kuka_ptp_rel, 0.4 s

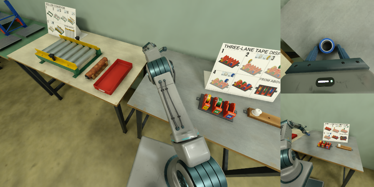R joints -37 68 -20 50 -17 59 91, 745 233 16, 34 -44 -83, -80 -60 0, 64. Torso joints 513. Base. Camera -7 173 665, 56 18 -81, 31 -95 0

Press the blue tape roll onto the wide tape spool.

PTP_REL {A1 0.00, A2 0.10, A3 0.00, A4 -0.14, A5 -0.01, A6 0.08, A7 0.01}
GRIP(24.2)
